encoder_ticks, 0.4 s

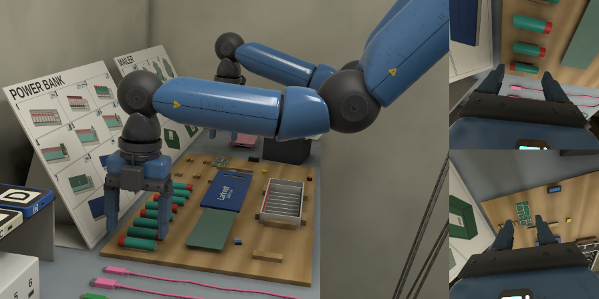R joints 5 23 83 0 -105 -92, 570 -258 83, 0 0 -100, -100 6 0, 46. L joints 7 32 62 0 -94 83, 619 282 52, 0 0 -100, -100 0 0, 78. Torso joints 733. Base. Camera 359 1089 435, 14 -95 -28, -98 -17 7
2105,2309,2987,2049,848,1004,46,2128,2411,2757,2049,978,2993,78,733,0,0,2048

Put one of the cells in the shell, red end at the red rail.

2105,2310,2985,2049,849,1004,46,2127,2412,2744,2049,989,2995,78,733,0,0,2048
